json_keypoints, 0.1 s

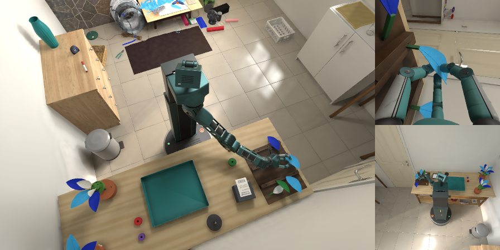R 588 515 88, 37 92 -13, 46 -6 89, 13, tips 0 -15 152, 13 7 153, -13 7 153. Base. Camera 625 -257 1478, -37 15 -92, 39 92 -1
{"arm": {"points": [543.8, 404.8, 103.9, 580.2, 516.2, 73.2, 595.5, 514.4, 102.7], "thumb": [0.0, -15.3, 152.2], "index": [12.7, 7.3, 152.6], "middle": [-13.0, 7.5, 152.6]}, "base": [0.0, 0.0, 0.000]}

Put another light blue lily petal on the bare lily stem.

{"arm": {"points": [543.9, 404.7, 103.9, 583.3, 515.8, 79.2, 592.5, 514.7, 96.9], "thumb": [0.0, -11.4, 152.2], "index": [7.7, 4.3, 152.6], "middle": [-8.0, 4.5, 152.6]}}
